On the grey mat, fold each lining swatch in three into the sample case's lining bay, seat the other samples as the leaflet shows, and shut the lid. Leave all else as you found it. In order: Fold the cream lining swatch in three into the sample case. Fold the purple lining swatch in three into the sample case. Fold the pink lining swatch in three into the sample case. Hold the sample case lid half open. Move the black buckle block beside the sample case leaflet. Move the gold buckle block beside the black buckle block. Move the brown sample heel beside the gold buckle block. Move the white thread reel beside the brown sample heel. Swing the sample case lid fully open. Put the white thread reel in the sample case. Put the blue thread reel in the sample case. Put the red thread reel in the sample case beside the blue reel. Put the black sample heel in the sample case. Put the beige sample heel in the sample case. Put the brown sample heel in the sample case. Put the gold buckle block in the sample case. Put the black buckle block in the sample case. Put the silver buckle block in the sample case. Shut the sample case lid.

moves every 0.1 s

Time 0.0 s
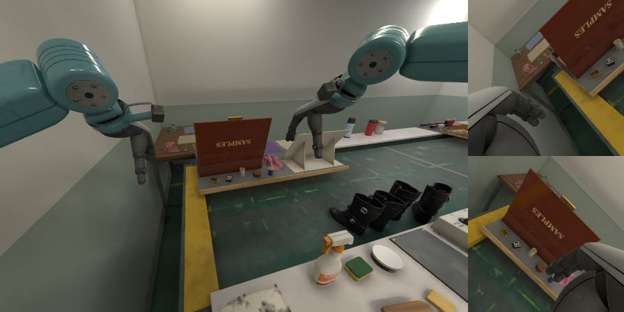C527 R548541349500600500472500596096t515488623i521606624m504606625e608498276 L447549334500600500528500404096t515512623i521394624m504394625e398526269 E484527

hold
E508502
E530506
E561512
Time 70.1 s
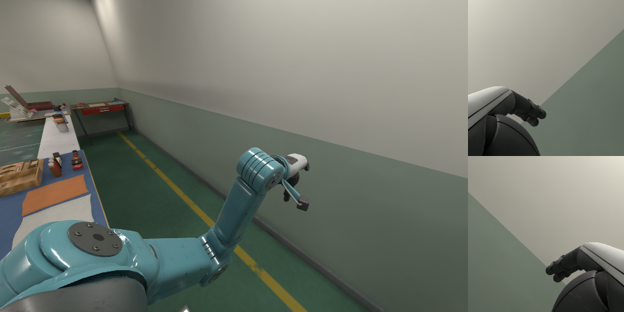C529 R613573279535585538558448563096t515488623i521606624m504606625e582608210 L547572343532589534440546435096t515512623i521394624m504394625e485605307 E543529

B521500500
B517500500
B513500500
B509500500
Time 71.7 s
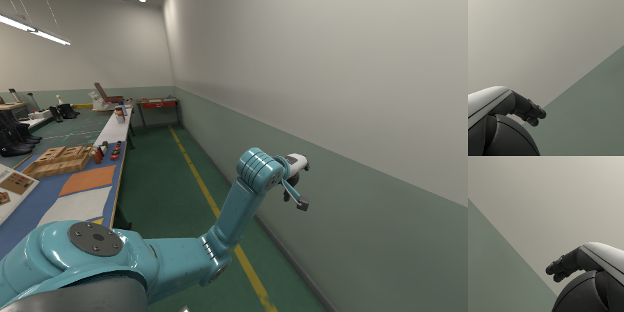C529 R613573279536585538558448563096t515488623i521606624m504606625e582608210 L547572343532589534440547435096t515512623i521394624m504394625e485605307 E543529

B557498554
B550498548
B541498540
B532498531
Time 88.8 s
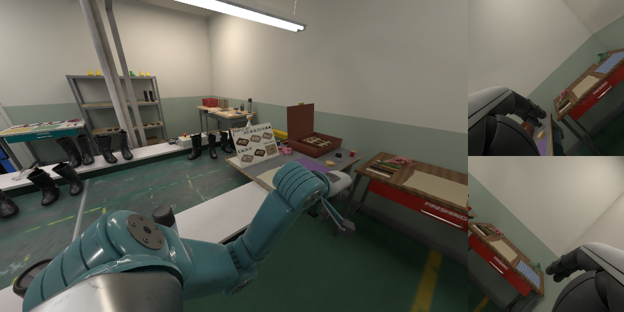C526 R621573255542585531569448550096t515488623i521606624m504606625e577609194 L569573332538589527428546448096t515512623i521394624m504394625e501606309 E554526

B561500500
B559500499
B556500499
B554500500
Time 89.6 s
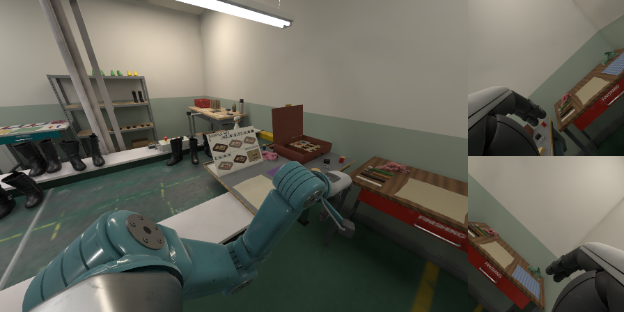C526 R621574255542585531569448550096t515488623i521606624m504606625e577609194 L569573332538589527428546448096t515512623i521394624m504394625e501606309 E554526

B538500500
B535500500
B532500500
B528500500
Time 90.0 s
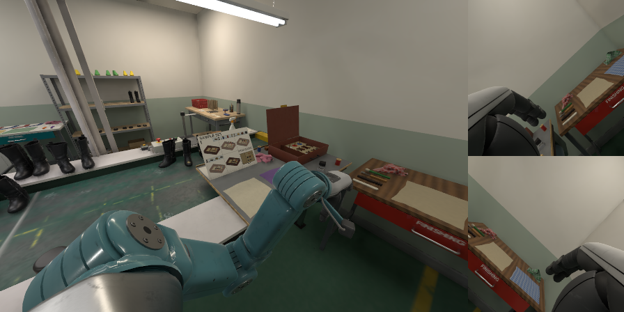C526 R621574255542585531569448550096t515488623i521606624m504606625e577609194 L569573332538589527428546448096t515512623i521394624m504394625e501606309 E554526

B524500500
B520500500
B516500500
B513500500
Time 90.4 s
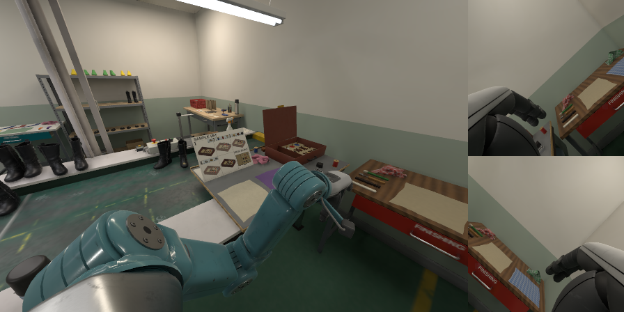C526 R621574255542585531569448550096t515488623i521606624m504606625e577609194 L569573332538589527428546448096t515512623i521394624m504394625e501606309 E554526

B509500500
B505500500
B503500502
B508499508
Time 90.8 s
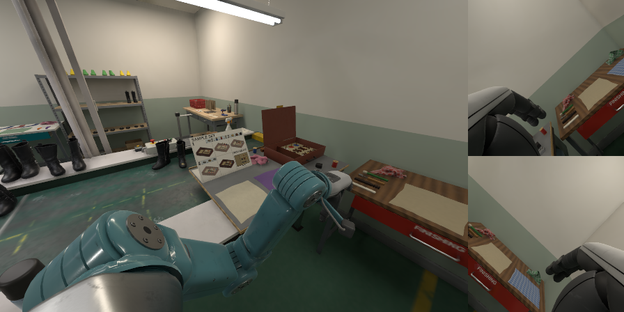C526 R621573255542585531569448550096t515488623i521606624m504606625e577609195 L569573332538589527428547448096t515512623i521394624m504394625e501606309 E554526

B517496517
B528494527
B538492537
B546491545
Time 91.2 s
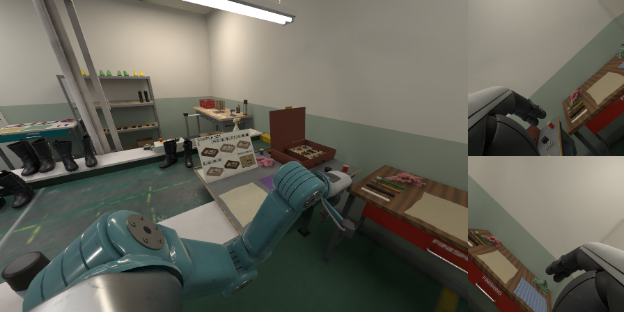C526 R621573255543585531569447550096t515488623i521606624m504606625e577609195 L569573332538588527428547448096t515512623i521394624m504394625e501606309 E554526

B553490552
B558489557
B561489561
B564489563
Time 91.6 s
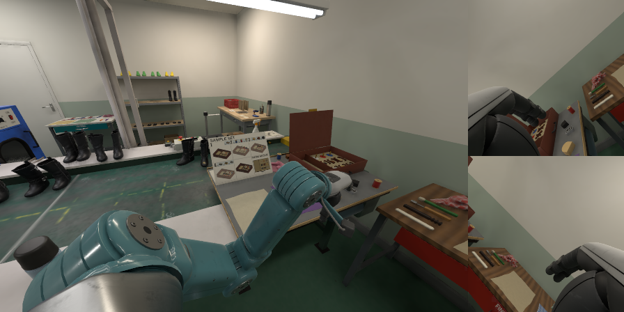C526 R621574255542585531569448550096t515488623i521606624m504606625e577609195 L569573332538588527428547448096t515512623i521394624m504394625e501606309 E554526

B564489564
B563489563
B560489559
B555489554
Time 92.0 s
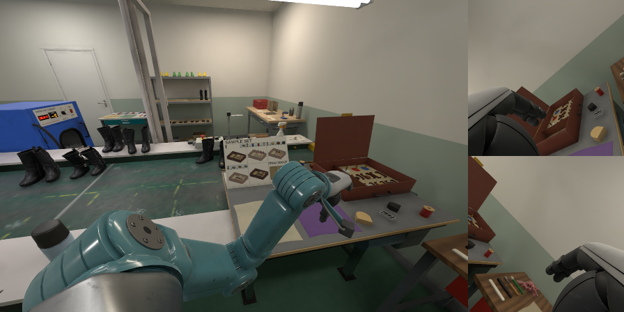C526 R621574255542585531569448550096t515488623i521606624m504606625e577609195 L569573332538589527428547448096t515512623i521394624m504394625e501606309 E554526

B548491549
B541492541
B532493532
B523495523
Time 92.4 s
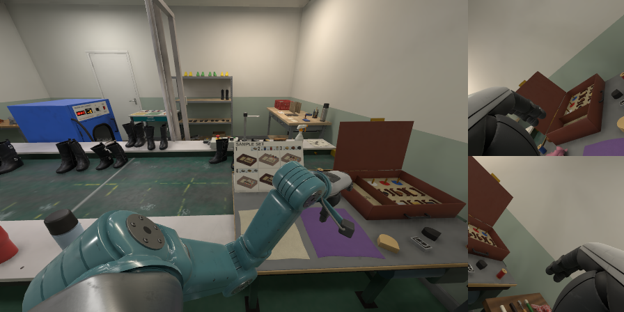C526 R621574255542585530569448550096t515488623i521606624m504606625e577609194 L569573332538589527428546448096t515512623i521394624m504394625e501606308 E554526

B513497514
hold
hold
hold
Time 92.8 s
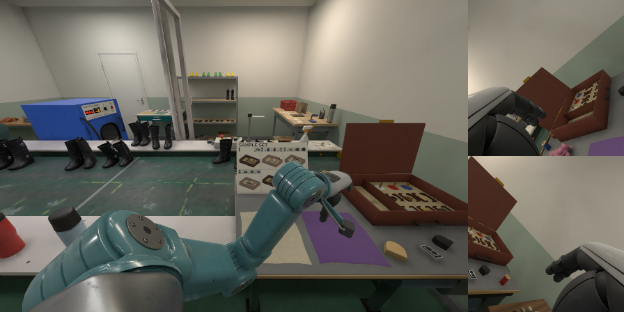C526 R621573255542585531569448550096t515488623i521606624m504606625e577609195 L569573332538589527428547448096t515512623i521394624m504394625e501606309 E554526

hold
hold
E494501
E473504
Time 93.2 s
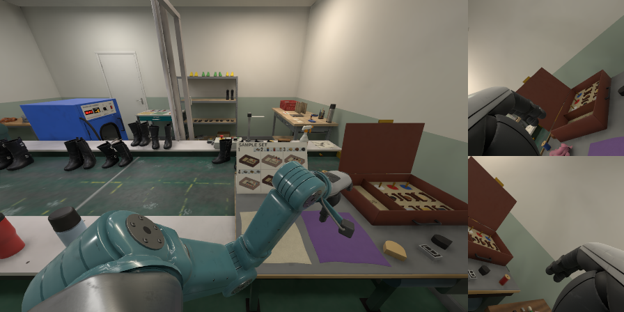C526 R621573256542585531569448550096t515488623i521606624m504606625e577609195 L569573332538589527429547448096t515512623i521394624m504394625e501606309 E554526

E442509
E410514
E392517
E392517
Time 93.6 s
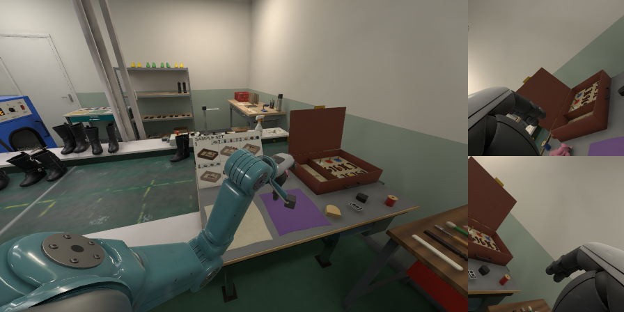C529 R605572293530585543549448570096t515488623i521606624m504606625e584608221 L531572349527589538449547428096t515512623i521394624m504394625e474605305 E535529

E411513
E444508
hold
hold
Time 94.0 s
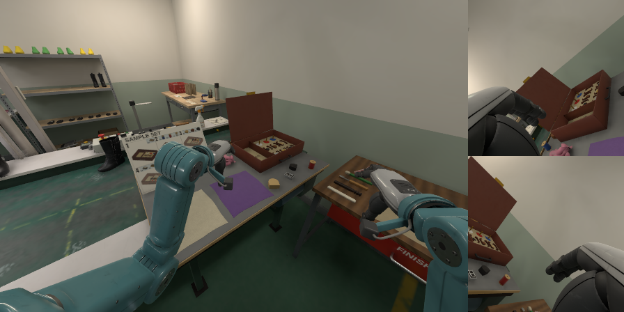C531 R581571322516585550526448581096t515488623i521606624m504606625e582607247 L493571352515589544473547416096t515512623i521394624m504394625e452604293 E518531

hold
hold
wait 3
B502498505
B506494514
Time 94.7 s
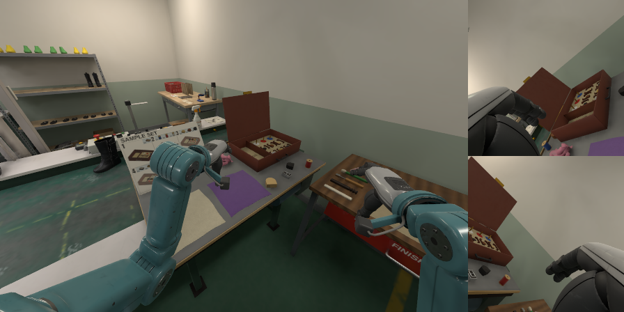C531 R580571323515585550525448581096t515488623i521606624m504606625e582607248 L492571352514588544474547415096t515512623i521394624m504394625e452604293 E517531

B512489524
B518485533
B522481542
B526478551
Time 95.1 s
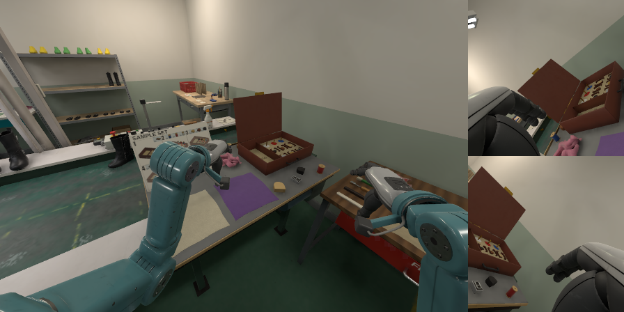C531 R580571323515585550525448581096t515488623i521606624m504606625e582606248 L492571352514588544474547415096t515512623i521394624m504394625e452604293 E517531

B530476558
B534473564
B536471569
B538469573
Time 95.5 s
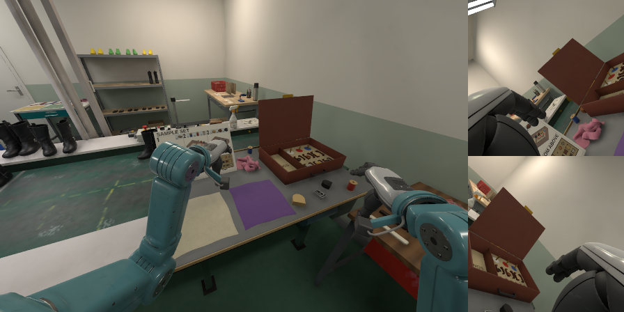C531 R580571323515585550525448581096t515488623i521606624m504606625e582606248 L492571352514588544474547415096t515512623i521394624m504394625e452604293 E517531

B540468576
B541468578
B542468578
B541468577
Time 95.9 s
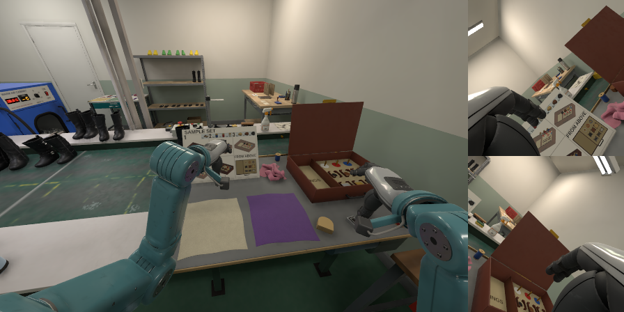C531 R580571323515585550525448581096t515488623i521606624m504606625e581606248 L492571352514588544474547415096t515512623i521394624m504394625e452604293 E517531

B539469575
B537471572
B535472567
B532474561
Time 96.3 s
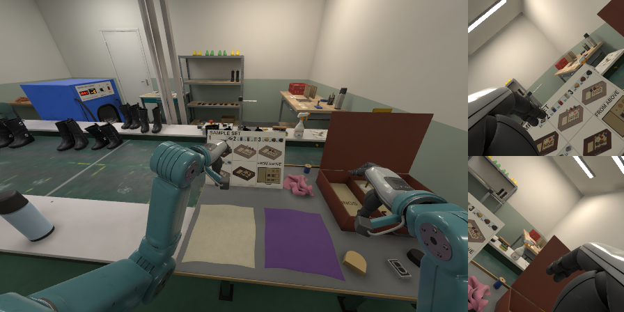C531 R580571323515585550525448582096t515488623i521606624m504606625e582606248 L492571352514588544474547415096t515512623i521394624m504394625e452604293 E517531

B528477554
B524480546
B519484538
B515487529
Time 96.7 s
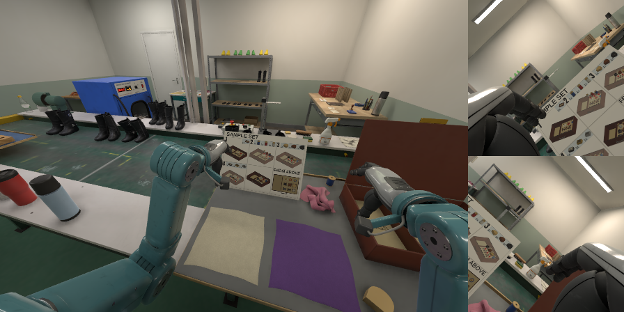C531 R580571323515585550525448582096t515488623i521606624m504606625e581606248 L492571352514589544474546415096t515512623i521394624m504394625e451604292 E517531

B510491519
B505496510
hold
hold
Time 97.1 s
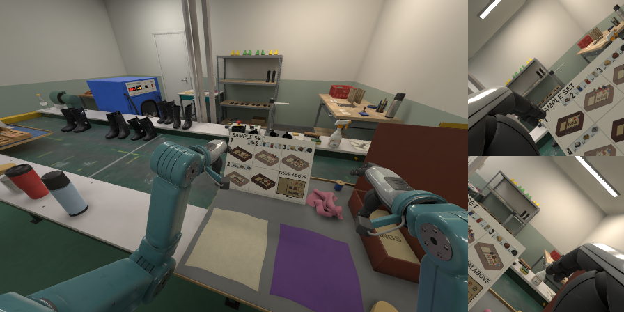C531 R580571323515585550525448581096t515488623i521606624m504606625e582606248 L492571352514589544474546415096t515512623i521394624m504394625e452604293 E517531

hold
hold
hold
hold
hold
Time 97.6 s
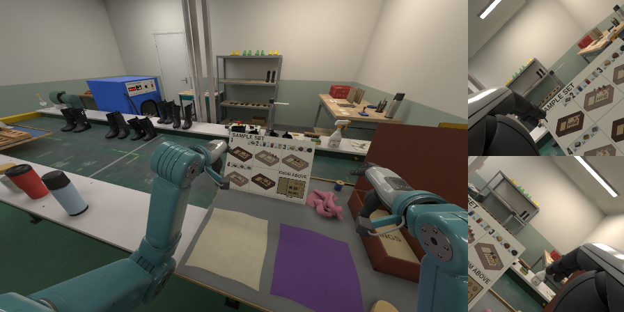C531 R580571323515585550525448581096t515488623i521606624m504606625e582606248 L492571352514589544474547415096t515512623i521394624m504394625e452604293 E517531

hold
E497501
E480507
E455515
E436521
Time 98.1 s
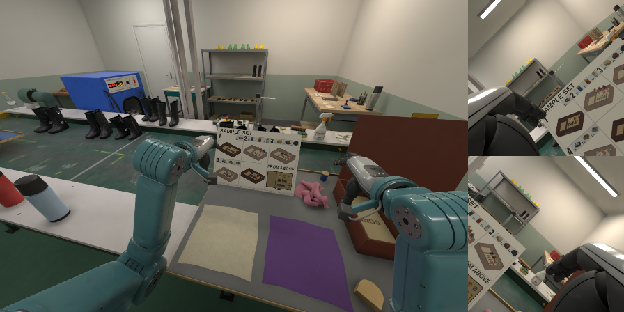C534 R569570331510585552516448584096t515488623i521606624m504606625e579606257 L478570351509589546484547413096t515512623i521394624m504394625e445603287 E511534

E437521
E458514
hold
hold
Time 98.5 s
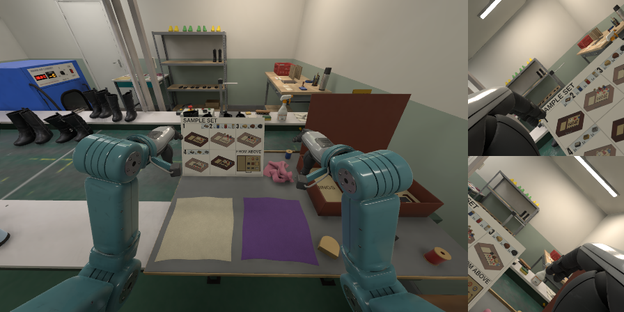C537 R549569342500585552500448585096t515488623i521606624m504606625e572604271 L456569345501589547500547411096t515512623i521394624m504394625e435601276 E500537

hold
hold
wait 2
B500502500
B500510500
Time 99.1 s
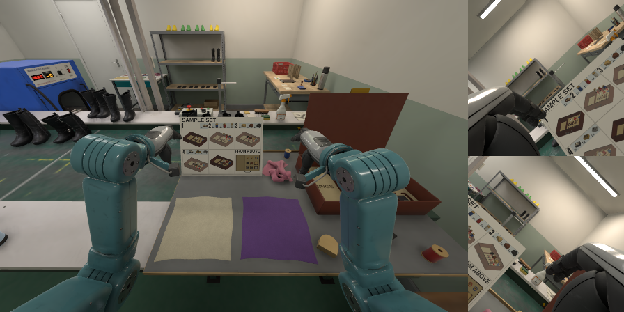C537 R548569342500585552500448585096t515488623i521606624m504606625e572604271 L456568345500589547500547411096t515512623i521394624m504394625e435601276 E500537

B499524500
B499539501
B499549502
B499554502
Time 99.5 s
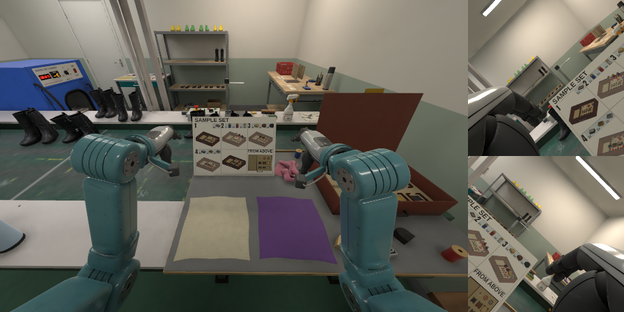C537 R549569342500585552500448585096t515488623i521606624m504606625e576604271 L456569345500589547501547411096t515512623i521394624m504394625e438601276 E500537

B499552501
B499544500
B499531500
B500516501
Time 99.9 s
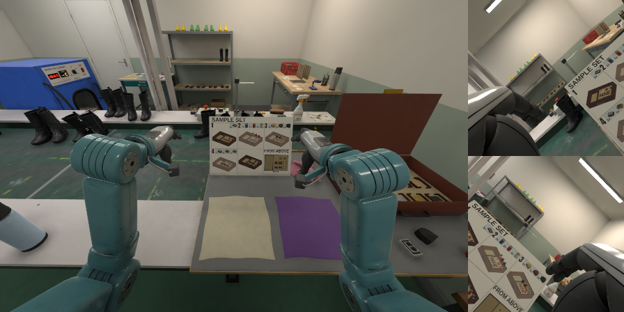C537 R549569342500585552500448585096t515488623i521606624m504606625e574604271 L456569345501588547501547411096t515512623i521394624m504394625e437601276 E500537

hold
hold
hold
hold
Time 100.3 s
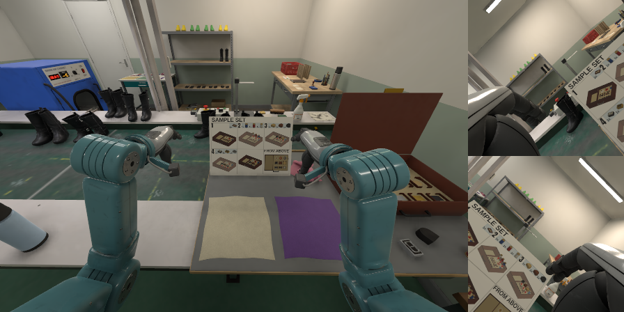C537 R548569342500585552500448585096t515488623i521606624m504606625e572604271 L456569345500589547500547411096t515512623i521394624m504394625e435601276 E500537

hold
hold
hold
hold
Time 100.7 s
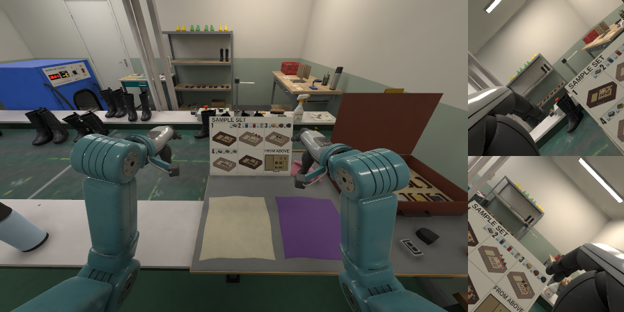C537 R548569342500585552500448585096t515488623i521606624m504606625e572604271 L456569345500589547500547411096t515512623i521394624m504394625e435601276 E500537

R499501500 L500501499m500501500
R495504502498500500500t500503501i500498501m500499500e505497502 L501504494498500500500t500497501i500502501e493500499
R491508504496499500500t500508502i500495501m500497500e510494506 L502508489497500500500t500492502i500505501m500503500e485500498
R489510505495499500500t500502500i500499500m500499500e512493507 L502511486496500500500t500498500i500502500m500501500e482500497
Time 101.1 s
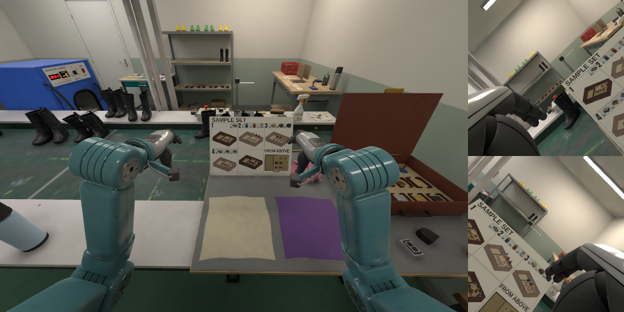C537 R546571343500587549499451587095t515493624i521602625m504605625e574603272 L457571342500590544500544410095t515507624i521398625m504396625e432601275 E500537

R487512506494499500500t500511502i500493502m500494500e509493507 L502513484495500500500t500489502i500507502m500507500e484500496
R486513506494499500500t500499500i500499500m500497500e501494506 L503514482494500500500t500501500i500501500m500503500e491502494
R485514506494499500500t500501500i500497500e494497506 L504515481493500500500t500499500i500503500
R483515506493499500500t500499500i500501500e495496507 L504516481493500500500t500501500i500499500m500500501
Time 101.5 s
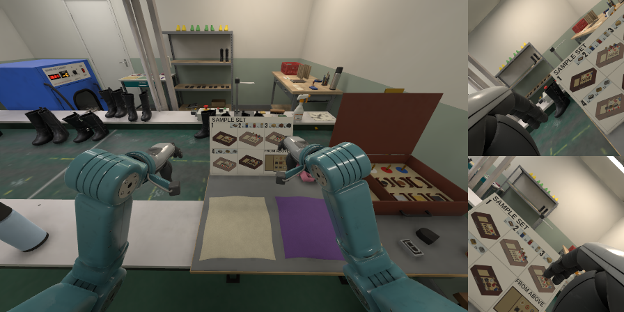C537 R540578345499591541498459591090t515495625i521599626m504601625e575601275 L458577333500593536500536407090t515505625i521401626m504399625e428603273 E500537

R481516507492499500500t500508501i500497501m500497500e498493509 L504517481493500500500t500492501i500503501m500503500e496505491
R481517507492498499500t500502500i500497500m500495500e496493509 L504517480493500500500t500498500i500503500m500505500e495504491
R480518507492498499500t500507501i500495501m500497500e496493509 L505518480493500500500t500492501i500506501m500503500e492503493
R478518507491498500500t500497499i500502499m500498500e499490511 L507519482492501500500t500503499i500498499m500501500e463487503
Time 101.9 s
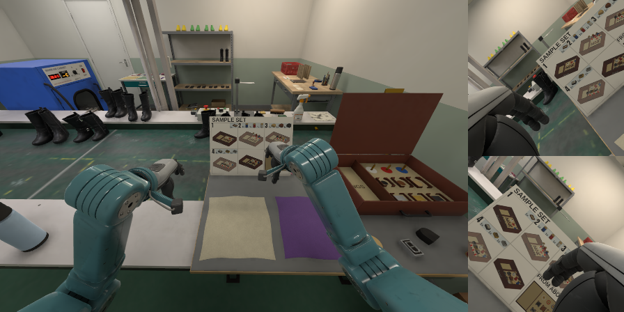C537 R531585348500596529495471596081t515500626i521596626m504597625e574598279 L460585325500596526500526404080t515499626i521405627m504403626e426605269 E500537

R478518508491499500500t500500499i500499499m500495500e498489512 L505518485492501500500t500500499i500501499m500505500e449475509
R477520507491499500500e497489512 L501513491494499500500m500504500e467481507
R478519506492499500500t500502499i500497499m500495500e499488512 Lt500498500i500503500m500505500
R488512504495499500500t500504500i500496500m500497500e500491508 Lm500501500
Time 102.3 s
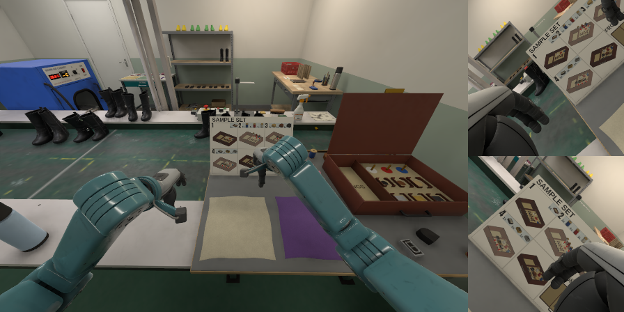C537 R522593351500599517494483598078t515500624i521594625m504592625e573593285 L461589321500598520501520402078t516500625i521406626m504408626e412598272 E500537

Rt500508501i500494501m500497500 L500499500t500490501i500507501m500503500
Rt500502500i500497500m500499500 Lt500500499i500501500m500501500
Rt500507500i500495500m500497500 Lt500497500i500502500m500502500
R499500500t500499499i500500499 L501501500t499503499i500498499m500502500
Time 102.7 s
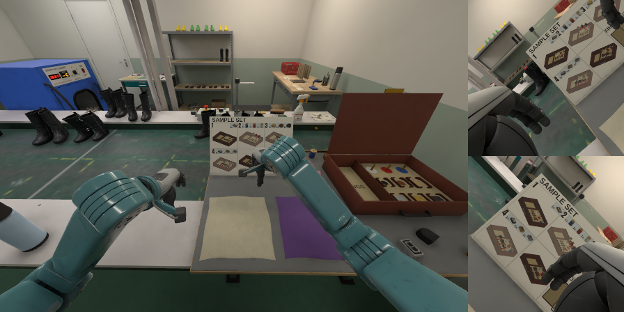C537 R522594351500599516494484598067t515507625i521588625m504589625e573592285 L461589321500598520501520402072t515496625i521409626m504409626e412598272 E500537

R495504501499500500500t500505500i500495500m500492500e501496503 L502506500499501500500t500496500i500505500m500507500
R489509502498501500500t500508500i500491500m500488500e501493506 L504512499497501500500t500490500i500510500m500512500
R485512503497501500500t500507500m500492500e499492508 L505516498496500500500t500489500i500511500m500512500
R483514503496501501500t500508500m500499500e496491508 L506518497496500500500t500490500i500510500m500505500
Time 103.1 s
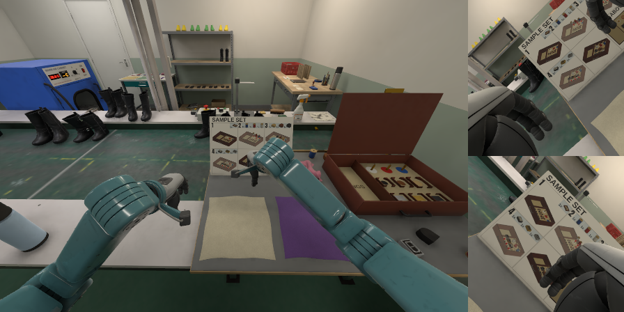C537 R517598351500599513495487599051t516513625i521580625m504579625e573590287 L463595320500599516500516401052t515487625i521419626m504422626e412599270 E500537

R481515503496501501500t499500500m500498500e494491508 L506520496496500500500t500498499i500501499m500502499
R479516503496501500500t500501500i500498500m500499500e491492507 L507522496495500500500t500489499i500507499m500505499
R479518504496502500500t500508499i500493499m500495499e485496505 L507523496495500500500t500501500i500501500m500501500
R478519504496502501500t500501500i500499500m499500500e481499503 L507523497495500500500t500499500i500503500m500501500
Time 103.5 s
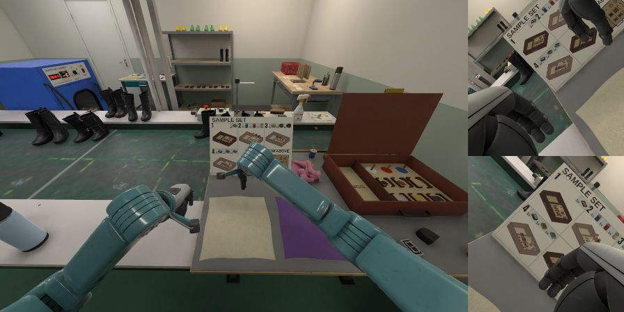C537 R508605353500600506497494600043t515518624i521575625m504577625e568587290 L466604318500600509500509400043t515482624i521424625m504424625e413602266 E500537

R477519503496502501500i500502500m500501500 L507524496494500500500m500498500
R476519502496501500500 L508523495494500500500t500502500i500499500m500498500
R475520502497501500500 L507522494496500500500i500497500m500498500
R476520502498501500500t500500499i500499500m500499500 L507522494497500500500t500501500i500498500m500499500
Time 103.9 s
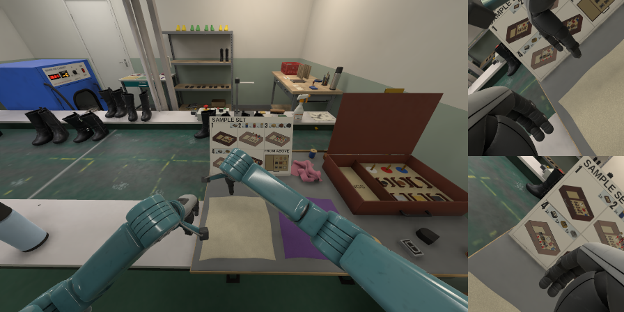C537 R497614353500600501499499600048t515516625i521579625m504579625e558587291 L469614316500600501500501400046t515484624i521423625m504422625e415605262 E500537

R476520501t500501500i500499500e481498500 L506522494
R477519500i500498500m500498500e486493503 L506521494
R477518500t500505500i500498500m500499500e487491504 L506520494t500495500i500503500m500501500
R478518500t500502500m500498500e486491504 L506518494t500498500i500502500m500502500
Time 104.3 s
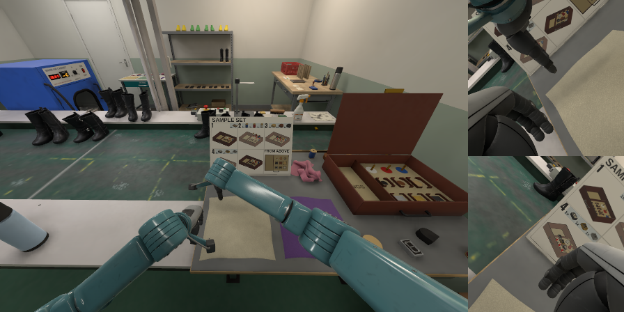C537 R487622354500600500500500600043t515518624i521577625m504577625e551584291 L472623313500600500500500400044t515482624i521424625m504422625e415608257 E500537

R480517500t500504500i500498500e486491504 L505517493t500496500i500502500
R481516501t500508499i500494500m500497500e485491503 L504516493t500491499i500505500m500503500
R483514501t500501500i500499500m500499500e485491502 L504514494t500499500i500501500m499500500
R484513500e485491501 L503512495t500496500i500503500m500502500
